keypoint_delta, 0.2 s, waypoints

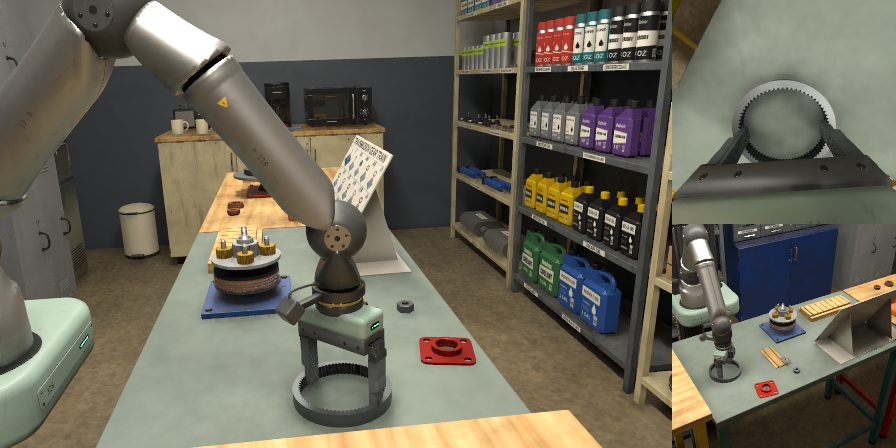R -5 411 658, 1 100 0, -79 0 62, 101. Base. Camera 1247, -1 26 96, 100 3 0

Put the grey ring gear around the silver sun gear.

R500494500508500496492499506 B500499500
